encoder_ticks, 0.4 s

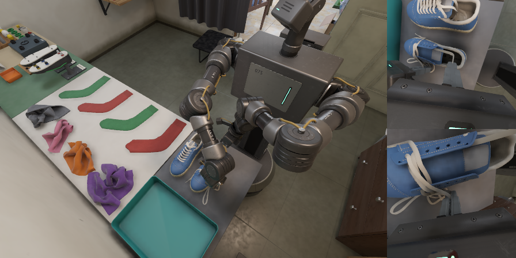R joints 94 -12 -120 64 -71 37 71, 475 14 56, -37 -4 -93, -92 -7 38, 2. L joints 105 -6 -103 127 -70 -18 134, 373 -47 140, 27 -24 -93, -96 -7 -26, 0. Torso joints 719. Base. Camera 767 148 920, -41 -39 -83, -65 76 -4
3116,1912,682,2776,1239,2475,2851,2,3238,1979,872,3495,1256,1838,3573,0,719,0,0,2048

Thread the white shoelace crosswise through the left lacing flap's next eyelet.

3101,1911,675,2767,1246,2464,2847,0,3238,1979,872,3495,1256,1838,3573,0,719,0,0,2048
